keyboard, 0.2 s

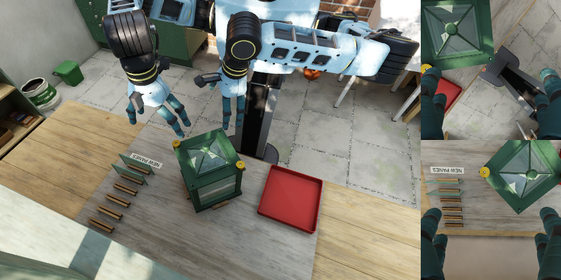R -145 415 369, 0 100 0, 93 0 -35, 112, tips 19 -66 131, 19 66 131, -19 66 131, -19 -66 131. L 18 448 455, -15 97 19, -26 -22 94, 112, tips 19 66 131, 19 -66 131, -19 -66 131, -19 66 131. Camera 810, -4 80 59, 100 5 0

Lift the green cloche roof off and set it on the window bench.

L> a7 f12 s3 k4 q2 l4
